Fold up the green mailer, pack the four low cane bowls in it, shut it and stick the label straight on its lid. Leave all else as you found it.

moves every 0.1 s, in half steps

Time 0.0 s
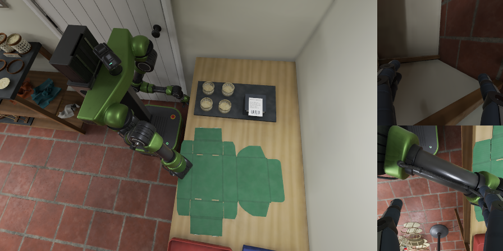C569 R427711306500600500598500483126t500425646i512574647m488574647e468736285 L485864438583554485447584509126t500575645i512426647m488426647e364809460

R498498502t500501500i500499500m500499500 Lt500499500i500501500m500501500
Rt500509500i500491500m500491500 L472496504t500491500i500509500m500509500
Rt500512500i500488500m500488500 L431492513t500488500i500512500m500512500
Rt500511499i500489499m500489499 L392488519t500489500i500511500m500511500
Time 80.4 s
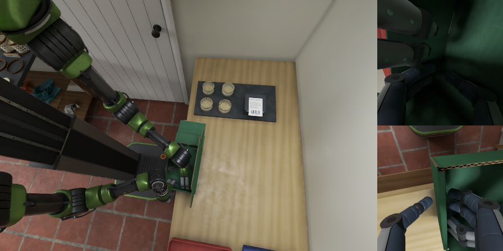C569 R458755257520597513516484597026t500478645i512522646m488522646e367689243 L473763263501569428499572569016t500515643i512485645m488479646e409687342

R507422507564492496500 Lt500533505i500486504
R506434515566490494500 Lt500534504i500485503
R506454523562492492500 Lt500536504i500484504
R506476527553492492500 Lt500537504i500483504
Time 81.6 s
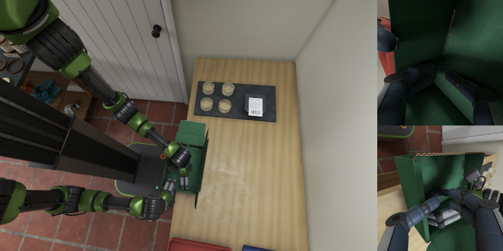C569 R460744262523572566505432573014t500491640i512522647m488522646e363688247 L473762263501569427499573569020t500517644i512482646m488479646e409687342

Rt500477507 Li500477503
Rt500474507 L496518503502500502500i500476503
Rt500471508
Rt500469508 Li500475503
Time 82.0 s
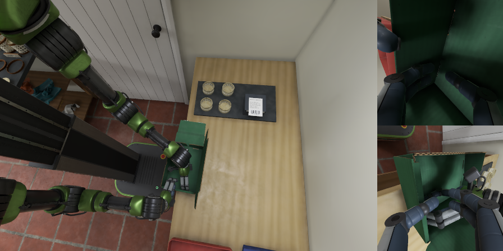C569 R460744263523572565505432573016t500489641i512522647m488522646e363688247 L473762263501569427500573569020t500517644i512482646m488479646e409687342

Rt500466507
Rt500465506 Li500474503
Rt500463506
Rt500462505
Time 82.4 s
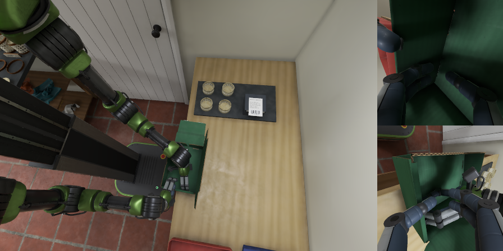C569 R460744263523572565505432573019t500486643i512522647m488522646e363688247 L473762263501569427500573569021t500518644i512481646m488479646e409687342

R498528502t500461504 Li500474503
Rt500461504
R498532500t500461503 Lt500537503
R498536500t500461503 Li500474503
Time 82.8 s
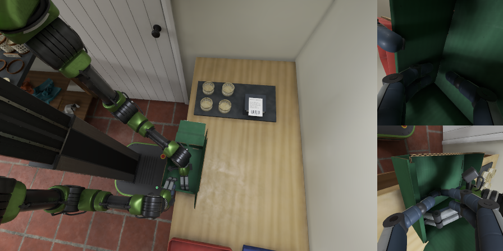C569 R460744263523572565505432574022t500483644i512522647m488522646e363688247 L473762263501569427500573569021t500518644i512480646m488479646e409687342

Rt500461503
hold
hold
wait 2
R498516502t500486505i500495500m500496500
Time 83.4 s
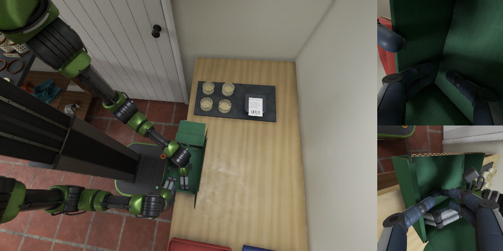C569 R460744263524573564505433574022t500483644i512522647m488522646e363688247 L473762263501569427500573569022t500518644i512479646m488479646e409687342

R501498506t500497503
R502480510t500500502i500495500m500496500
R502466514t500501501i500495500m500496500
R502466510t500504499i500498500m500498500 Li500474503
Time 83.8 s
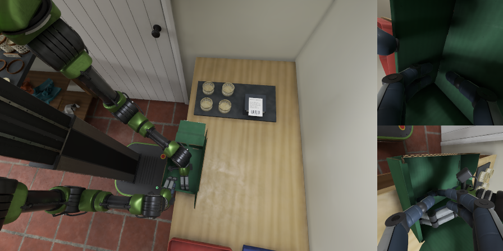C569 R460740265522572566506432573016t500483646i512516647m488517646e363688246 L473762263500569427500573569022t500518644i512479646m488479646e408688343

Rt500511496i500493498m500493498
Rt500501500i500499500m500498500
hold
hold
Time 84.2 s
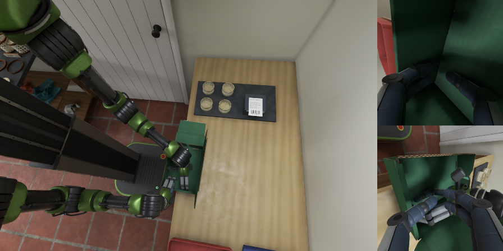C569 R460738265522571566506431572011t500486645i512514646m488514646e363688246 L473762263501569427500573569022t500518644i512479646m488479646e408687343

hold
Rt500499500
hold
R502502498
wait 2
L497492505t500545500i500465501m500492500
L498466512t500553497i500454497m500484500
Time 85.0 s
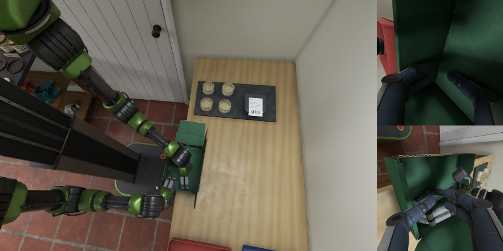C569 R460739265522571566505431572013t500484646i512514646m488515646e363688246 L473760263501569428500572569032t500525645i512477647m488475647e408687343

L498442541500498500500i500451496m500485500
L497432571496498501500t500541496i500454494
R498500500 L493432598492498501500i500466494
R500500502496500501500 L490436615492498501500t500490500i500511500m500505499
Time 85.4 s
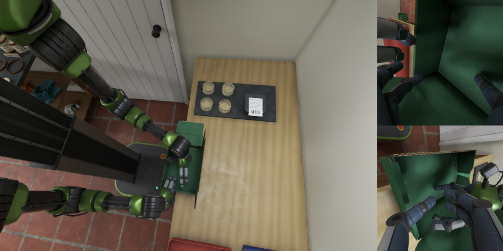C569 R460739265522571567506431572013t500484646i512514646m488515646e363688246 L474751272501568427499573568103t500568643i512432643m488463646e402689349

R509502507484502501500 L487442624490498500500t500462500i500538502m500515497
R522506511468506503500 L486450628492498499500t500492502i500510503m500498500
R532508513456508503500 L486454628492500499500t500498501i500504501
R536508513452508504500 L486458628492500499500t500497501i500505501
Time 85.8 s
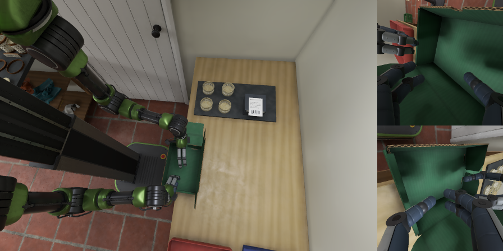C569 R464740266523582552509445583013t500484646i512514646m488515646e366689245 L472741296502564423498577564074t500550646i512452646m488465646e391689355

R536508513450506504500 L485470626492500499500t500493500i500509500
R535510515452506505500 L483488626492498499500i500504500m500503500
R535518519457506507500 L481512624492498499500t500484498i500512499m500513499
R534530525465506512500 L479534625492498499500t500498500i500502500m500501500
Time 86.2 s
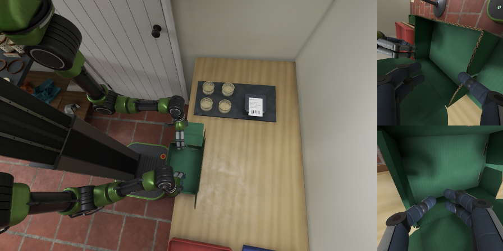C569 R470743268521594528514469594013t500484646i512514647m488515646e376689245 L470739316502560420498580560052t500536645i512463646m488469646e383689356

R532550534478502518500 L479548625492498499500t500487498i500512499m500506499
R529570540491500522500 L477554625492498499500t500504501i500498501m500492501
R519592531499500518500 L479554623492498499500i500497500
R509600519 L479554623494500499500t500506501
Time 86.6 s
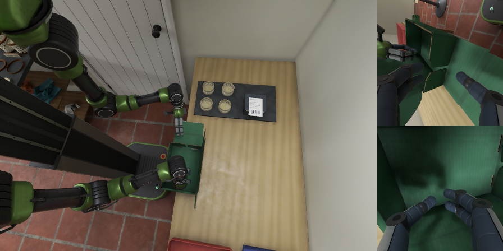C569 R475755273510597522517477596013t500484646i512514647m488515646e390688250 L467748337503555416498584555056t500537646i512464647m488464647e382689352

R499584506 L479554623494500501500
R496560501 L479554623494500501500
R498538498 L479554623494498501500
R498528498 L480558620494498499500
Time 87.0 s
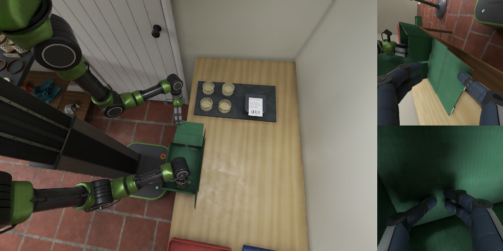C569 R475764273510597522518477596010t500487644i512514647m488515646e393688251 L463756357504551414497586551059t500538646i512462646m488462647e390689353

R498528500502500500500 L492578606
Rt500495503 L506602588
L512622561
Rt500492505 L512630535
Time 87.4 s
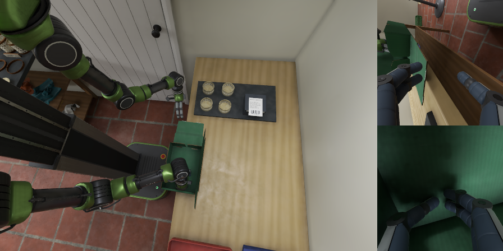C569 R475764273510597522518477596007t500490642i512514647m488515646e393688251 L464773371504549413498587549059t500538646i512462646m488462647e402688362

Rt500490505 L506614501502500502500
Rt500489506 L502590473
Rt500488506 L499554443
Rt500487507 L501526427
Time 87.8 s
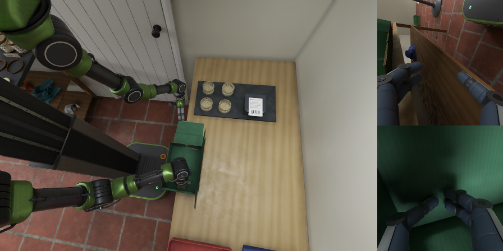C569 R475764273509597521518477596008t500489643i512514647m488515646e393688251 L464787367504549413497587549059t500538646i512462646m488462647e412686369

Rt500486507 L500508437
Rt500486507
Rt500485507
Rt500484507
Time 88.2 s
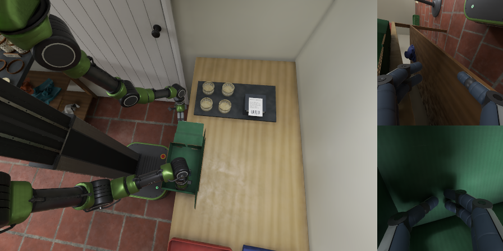C569 R475764273510597521518477596009t500489644i512514647m488515646e393688251 L464787361504550413497587550059t500538646i512462646m488462647e409687365

R499526506t500483506
Rt500482506
Rt500482506
Rt500481506
L504500499
Rt500480506
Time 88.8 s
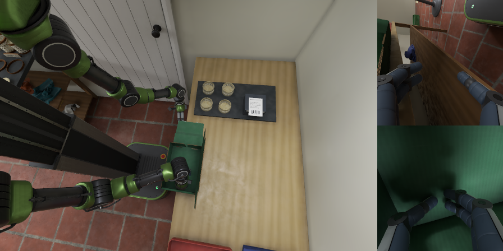C569 R475763273509597521518477596010t500487645i512514647m488515646e393688251 L464788361504550413497587550059t500538646i512462646m488462647e409687365

hold
Rt500479506 L504500499
hold
Rt500479506
Rt500478506
L502486498500498500500
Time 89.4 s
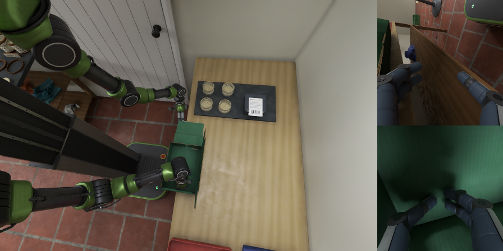C569 R475763274509597521518477596011t500486645i512514647m488515646e393688251 L464787361504550413497587550059t500538646i512462646m488462647e409687365

L501460496500496500500
Rt500478505 L499434496500494500500
Rt500477505 L500416498
L501410494500500500500
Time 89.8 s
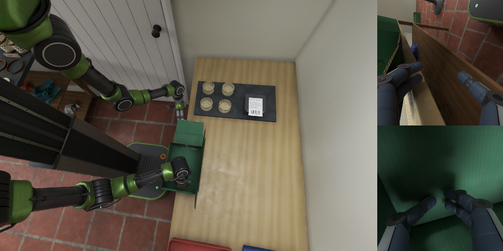C569 R475763274510597521518477596012t500485645i512514647m488515646e393688251 L464777361507550414496586550059t500538646i512462646m488462647e401689360

L502408486
Rt500478506 L502410473500504500500
L501412465500506502500
Rt500478506 L503416455502510502500
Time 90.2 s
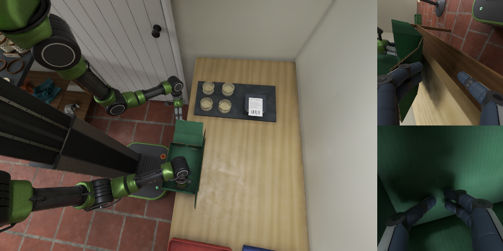C569 R475763274510597521518477596012t500485645i512514647m488515646e393688251 L464762357505551414497586551059t500538646i512463646m488462647e393689355

L508422448504512501500i500499501
L513428441504514499500
L518434432502516500500
L523442426500518500500
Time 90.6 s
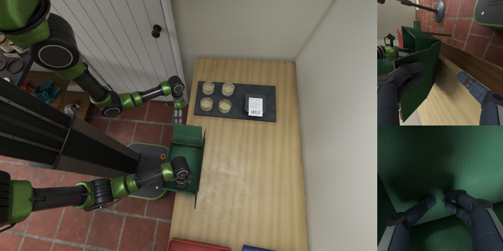C569 R475763274510597521518477596012t500485645i512514647m488515646e393688251 L465751349499553415501585553059t500538646i512463647m488462647e389689353

L524454419498518502500i500498500
L525464415498516502500
L524474409498514500500
L522484407500514500500
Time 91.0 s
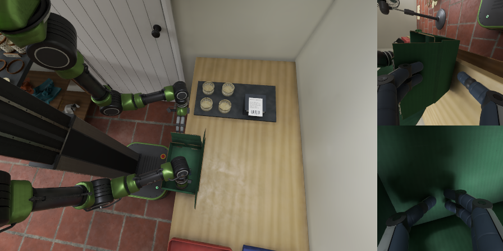C569 R475763274510597521518477596012t500485645i512514647m488515646e393688251 L468744333489553416506585553059t500538646i512463647m488462647e390689354

Rt500477505 L517492404502510500500
L512500411510508496500i500498500
L506506424517502493500i500498499
L503510441526500488500i500498499
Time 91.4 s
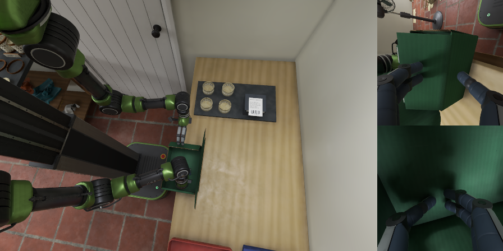C569 R475763274509597521518477596013t500484645i512514647m488515646e393688251 L470743320487558420511581557058t500538646i512462646m488464647e390689355

L501512457534498485500m500499500
L501514469540498482500i500499500m500498500
L501514478542498481500i500501500
L499514484544496481500
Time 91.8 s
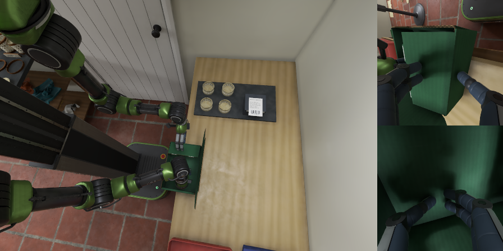C569 R475763274510597521518477596013t500484645i512514647m488515646e394688251 L469746315495575434517565574060t500538646i512461646m488463646e386689356

L500514486543496479500i500502501
L500512490536496482500
hold
Rt500478506 L504506497510498496500
